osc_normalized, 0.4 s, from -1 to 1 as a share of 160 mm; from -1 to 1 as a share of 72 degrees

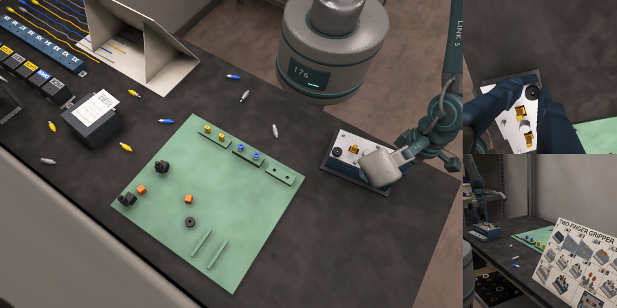R 458 343 83, 13 -5 -99, 91 -39 14, 30. Base. Camera 948 195 810, -41 -27 -87, -53 85 -1

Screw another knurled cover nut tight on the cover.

[0.024, 0.060, 0.060, 0.004, 0.000, 0.586, 0.33, 0.000, 0.000, 0.000]
